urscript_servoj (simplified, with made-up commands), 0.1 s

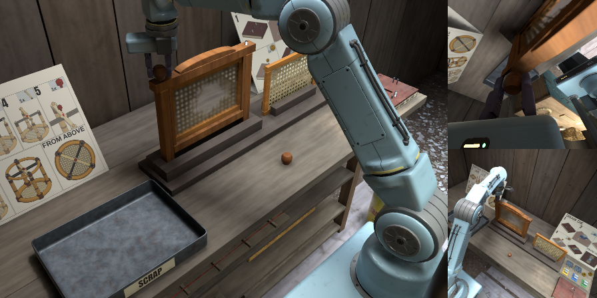R joints -7 34 13 62 -39 102 -161, 627 134 311, -1 0 -100, -55 -84 0, 29. Torso joints 470. Base. Camera -98 618 779, 58 -52 -63, -67 -74 0
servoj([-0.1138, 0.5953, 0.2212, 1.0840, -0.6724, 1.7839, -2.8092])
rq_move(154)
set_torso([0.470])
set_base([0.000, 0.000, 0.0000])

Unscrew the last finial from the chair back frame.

servoj([-0.1106, 0.5918, 0.2238, 1.0879, -0.6646, 1.7743, -2.8060])
rq_move(103)
